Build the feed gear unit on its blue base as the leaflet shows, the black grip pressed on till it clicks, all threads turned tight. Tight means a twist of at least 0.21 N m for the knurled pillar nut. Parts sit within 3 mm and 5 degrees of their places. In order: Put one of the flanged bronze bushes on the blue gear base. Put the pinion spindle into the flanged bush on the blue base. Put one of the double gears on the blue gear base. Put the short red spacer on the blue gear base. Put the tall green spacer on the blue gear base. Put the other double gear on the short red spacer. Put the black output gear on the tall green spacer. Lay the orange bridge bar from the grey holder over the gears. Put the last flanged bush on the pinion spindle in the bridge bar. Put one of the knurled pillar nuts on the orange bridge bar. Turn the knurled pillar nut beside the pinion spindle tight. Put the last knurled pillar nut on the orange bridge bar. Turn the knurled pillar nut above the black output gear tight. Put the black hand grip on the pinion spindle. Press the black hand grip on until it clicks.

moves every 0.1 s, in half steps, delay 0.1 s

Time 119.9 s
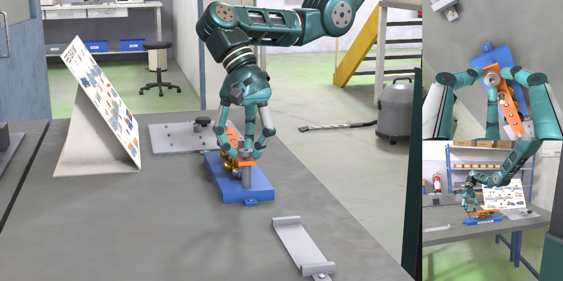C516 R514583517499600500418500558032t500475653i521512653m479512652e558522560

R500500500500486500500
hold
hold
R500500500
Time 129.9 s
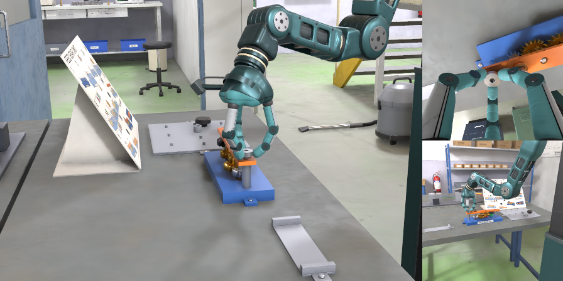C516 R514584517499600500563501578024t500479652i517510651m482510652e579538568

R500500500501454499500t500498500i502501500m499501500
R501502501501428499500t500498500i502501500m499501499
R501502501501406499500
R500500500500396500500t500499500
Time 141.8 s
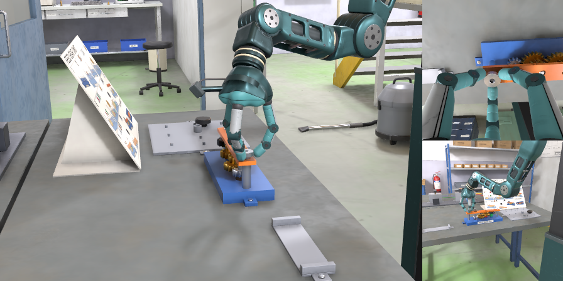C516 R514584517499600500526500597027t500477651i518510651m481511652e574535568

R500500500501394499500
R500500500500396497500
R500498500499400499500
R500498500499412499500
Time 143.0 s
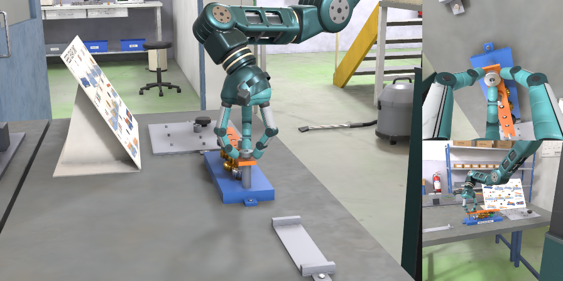C516 R514584517499600500418500558029t500477653i519511653m480511652e558522560

R500502500500506500500t500502499m502499499
R500500500500510500500t500506498i493496497m507496497
R499500501500528500500t500510496i487492494m513493494
R499500501500552500500t500512495i484491492m515491492
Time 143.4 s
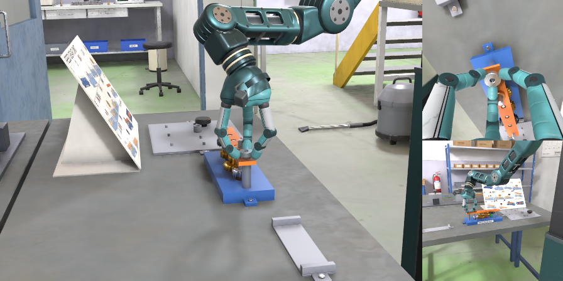C516 R514584517500600500426500567023t500480652i517510652m483510652e559524561

R499500501500574500500i485491492
R500498500499588501500
R500498500499594501500
R500500500500596500500
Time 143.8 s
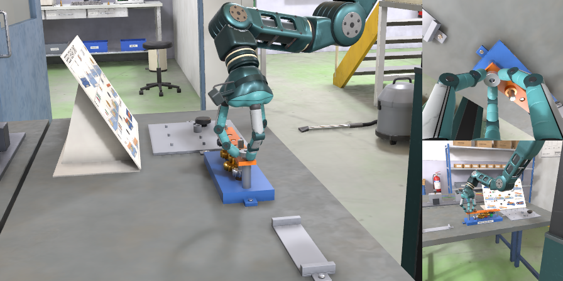C516 R514584517500600500488500599022t500480652i516509652m483510651e568532566

R500500500500596500500
R500500500499594501500
R499500499499584501500
R497498500500566500500
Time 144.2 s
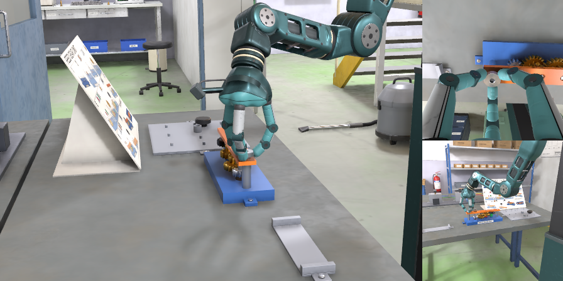C516 R514584517500600500547500589022t500480652i516510652m483510652e577537568

R497498500500538500500
hold
hold
R497498500500500500500
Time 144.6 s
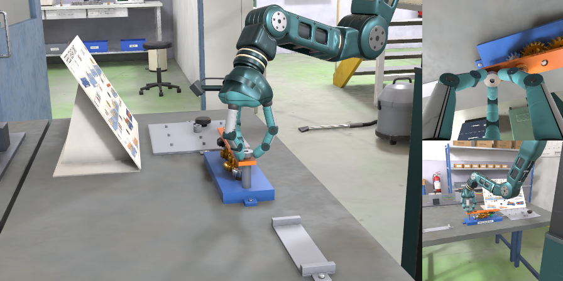C516 R514584517500600500561500579022t500481652i516509652m483510652e579537568

hold
hold
R499498501500496500500t500508496i489493494m511493494
R499498501500492500500t500503499i496498498m504498498
R497500500500478500500t500499500i501500500m499500500
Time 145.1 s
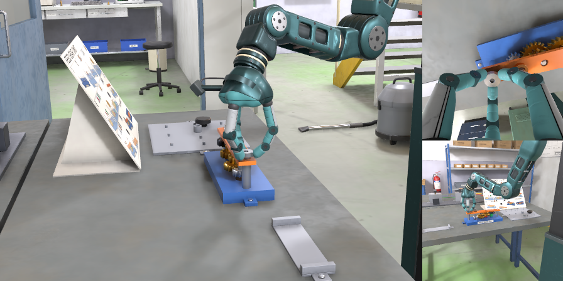C516 R514584517499600500559501580023t500480652i517510652m482510652e579537568

R499500501500456500500t500499500i501501500
R501500501501430499500t500498500i502501500m499500500
R501500501501408499500t500497500i502501500m499501500
R500500500501400499500i502501500
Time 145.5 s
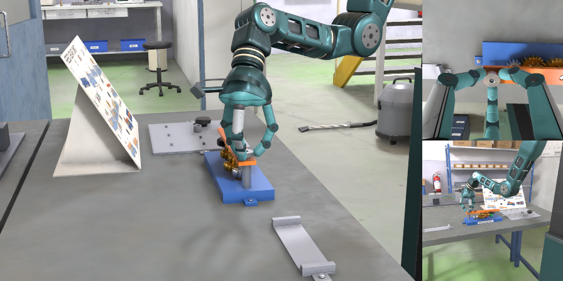C516 R514584517499600501515500599028t500477652i519511652m481511652e574535568

R500500500500398500500t500498500
R499500499499398499500t500499500i502501500
R499500499500402497500t500499500m499501500
R500498500500414500500t500499500
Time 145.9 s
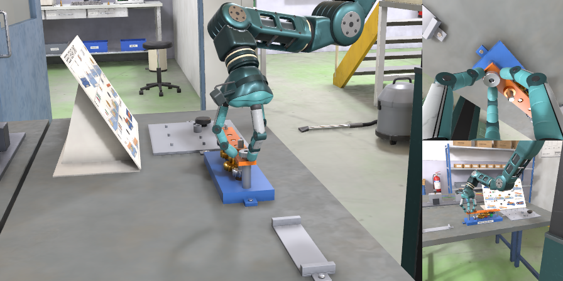C516 R514584517500600500443500582031t500476652i521512652m479512652e562527563

R500498500500430500500i501501500
R501500499500458500500
hold
hold
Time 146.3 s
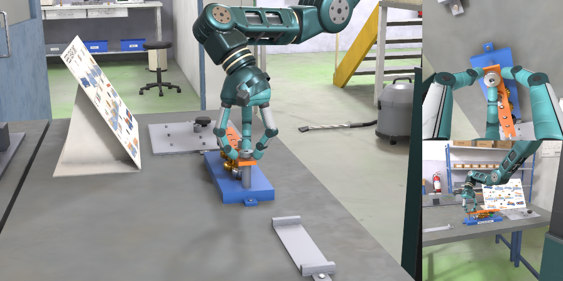C516 R514584517499600500418500558033t500475652i522512652m479512652e558522560

hold
R499500501501502499500t500504500i497498500m504498500
R499500501500504500500
R499500499500506500500t500504500i497498500m504498500
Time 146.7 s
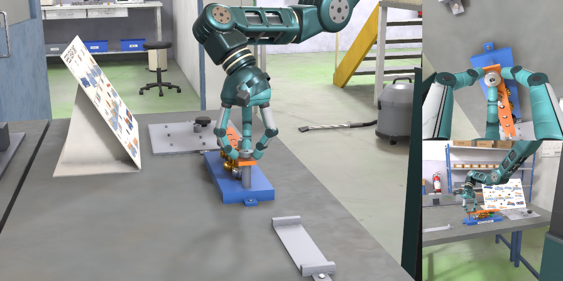C516 R514584517499600500419500559028t500477652i520511652m481511652e558522560

R500500500500510500500t500500501i499499500m501500500
R500500500500528500500t500503499i496498499m504497498
R499500501500552500500t500508496i492495496m510494495
R499500501500572500500t500505497i495497497m507496497
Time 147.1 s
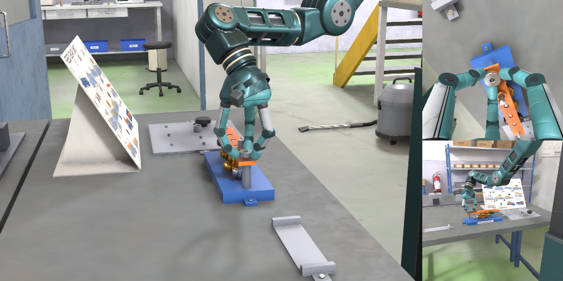C516 R514584517500600500435500576023t500479652i517510651m483510652e561525562

R500500500499588501500t500506497i495497497m507496496
R500498500499594501500t500507497i494496497m509495496
R500498500499594501500t500509497i492496497m510494495
R499500499500594500500t500510496i491495495m512493494
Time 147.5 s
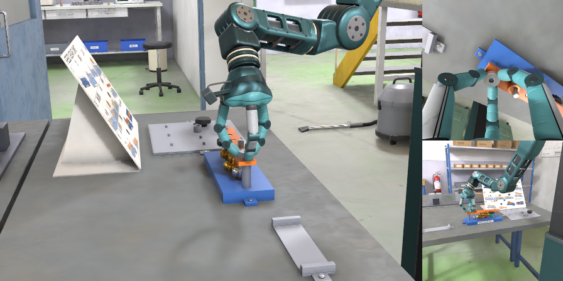C516 R514584517500600500506500600022t500479652i516509651m483510652e571534567

R499500499500594500500t500511495i489494494m514492492
R499498499499582501500t500511495i489493494m515491492
R499498499499566501500
R499498499499538501500
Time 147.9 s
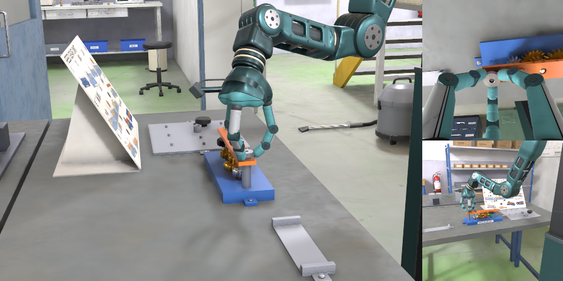C516 R514584517500600500555500583022t500480652i516509651m483510652e578537568

hold
R497498497500502500500
hold
hold
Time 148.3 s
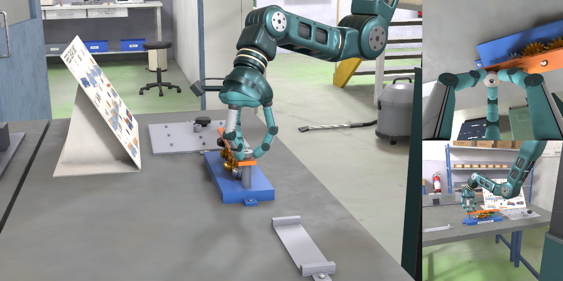C516 R514584517500600500561501580022t500480652i516509651m483510652e579538568

R500500500500500500500
hold
hold
hold
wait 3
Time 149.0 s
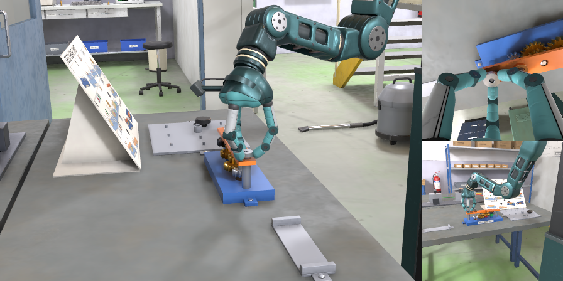C516 R514584517500600500561501580022t500480652i516509651m483510651e579538568

hold
Rm513491493
R499498499500498500500t500505498i495497498m507495497
R499498499500492500500t500499500i500500501m500500501
R499498499501476501500i501500500m499500500
R499500499501458501500t500498499i501501499m499501499
R500502500501434499500t500498500i501501499m499501499
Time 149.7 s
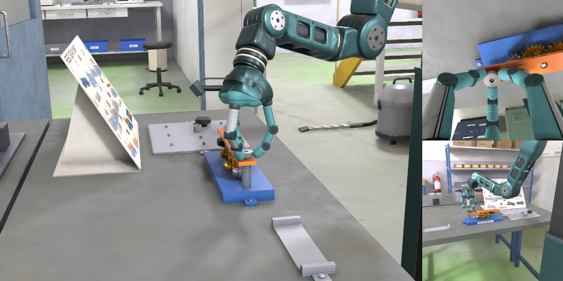C516 R514584517499600500545500589026t500478652i518510651m481511652e577537568

R499500501501412499500
R497500500500402500500
R497500500500400500500
R500500500500400500500i501501500m499501500
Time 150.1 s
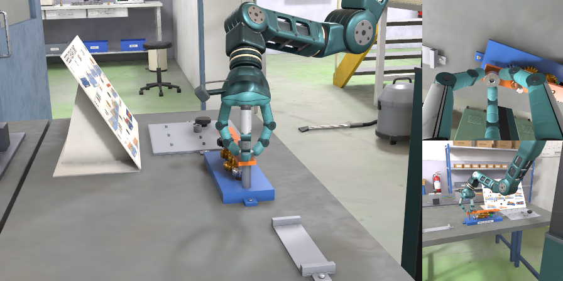C516 R514584517499600500486499599028t500476652i518510651m481511652e568532566

R500500500500402500500t500499500i502501501m498501500
R500500500501414499500i503502501
R499498499501430499500
R499498499499460499500t500499501i502501501m499501501
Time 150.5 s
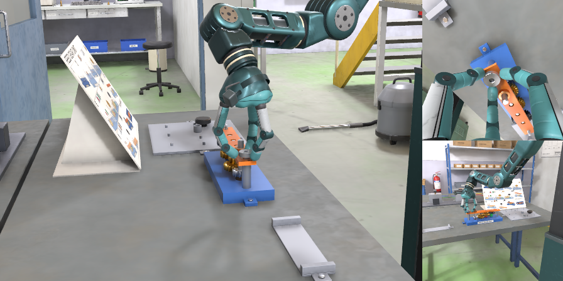C516 R514584517499600500426499568031t500476652i520512652m479512652e558523560

hold
R501500501
hold
hold
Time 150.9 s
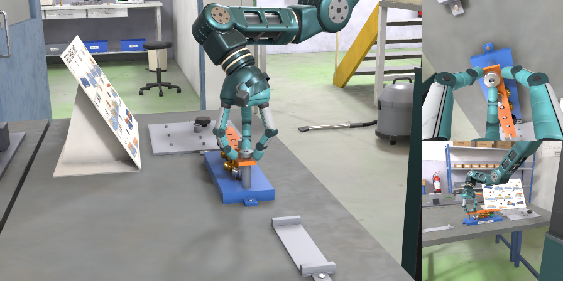C516 R514584517500600499419500559034t500475653i522513652m478513653e558522560

R500500500501502501500t500505500i496498500m504498500
R500500500501504501500t500506500m505497500
R500500500500506500500i496498500m505497500
R500500500500510500500t500502499i498499499m503498499
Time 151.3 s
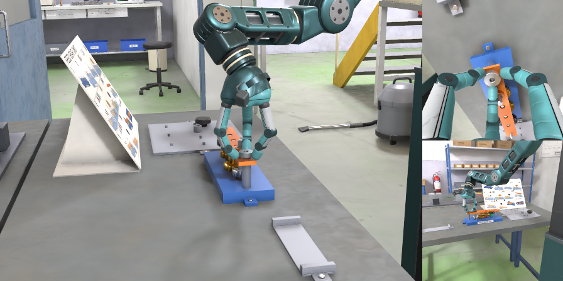C516 R514584517499600500421500561026t500479653i519511653m482510653e558523560

R499500501500528500500t500506497i493496496m507496496
R497500500500550500500t500511495i487493493m512493493
R497500500500572500500t500513494i486492492m514492492
R499500501499586501500i487492493
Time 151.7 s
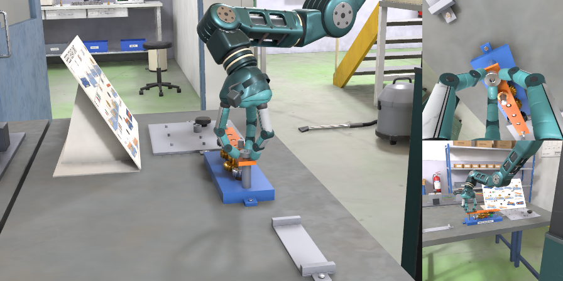C516 R514584517500600501440499580022t500480652i517510651m484509652e563528563

R499498501499592501500
R497498500499594501500
R497500500499594501500m512493493
R499498501499592501500
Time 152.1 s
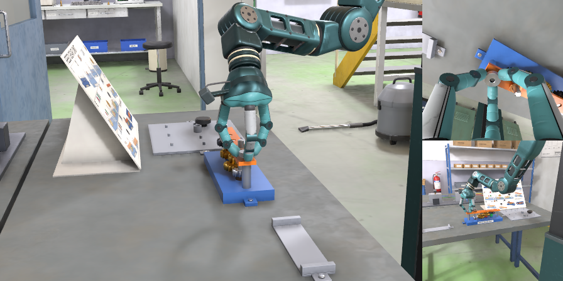C516 R514584517500600500506500600022t500480652i516510651m484509651e573535568

R497498500500582500500
R497498500500566500500
R497498500499538501500
hold
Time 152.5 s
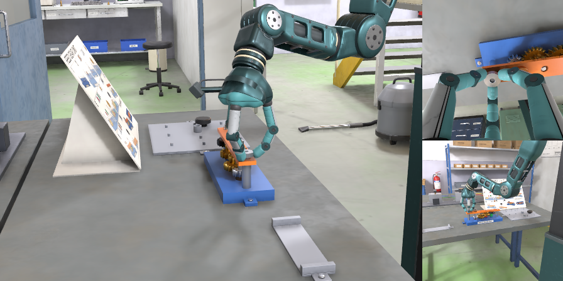C516 R514584517500600500558500582022t500480652i517510651m483510651e579537568

R497498500501502501500
hold
hold
R500500500500500500500i488492494m513491493
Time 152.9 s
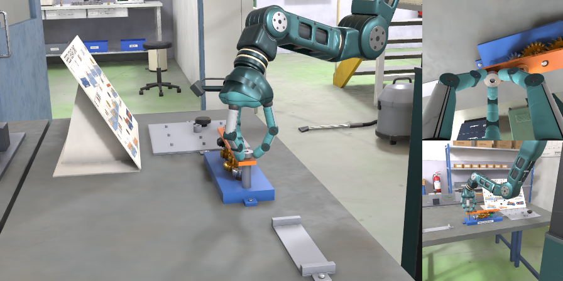C516 R514584517499600500560501580022t500480652i517510651m483510651e579538568

hold
Ri488492493m512492493
Ri488492493m512492493
R500500500500500500500i488492493m512492493
Rt500512494i488492493m512492493
